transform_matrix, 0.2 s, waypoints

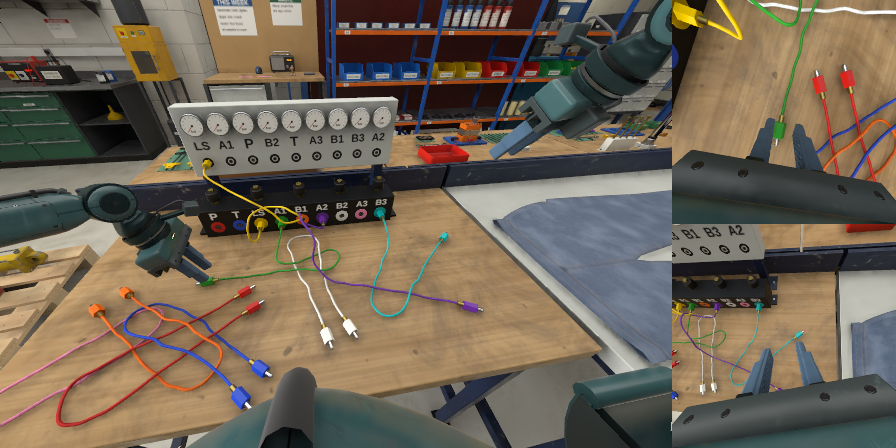R 459 -372 301, 51 13 -85, 25 -97 1, 32. L 476 234 52, 4 -35 -93, -100 -10 -1, 26. Base. Camera 114 -13 450, 77 -11 -63, -15 -99 0
right matrix: 0.820 0.254 0.514 0.459 0.220 -0.967 0.127 -0.372 0.529 0.009 -0.849 0.301; gripper: 0.032
left matrix: 0.091 -0.995 0.040 0.476 -0.930 -0.100 -0.353 0.234 0.356 -0.005 -0.935 0.052; gripper: 0.026
base: 0.000 0.000 0.000

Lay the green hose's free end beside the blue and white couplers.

right matrix: 0.821 0.259 0.508 0.459 0.225 -0.966 0.129 -0.372 0.524 0.009 -0.852 0.301
left matrix: 0.092 -0.995 0.041 0.478 -0.930 -0.100 -0.353 0.244 0.356 -0.006 -0.935 0.032
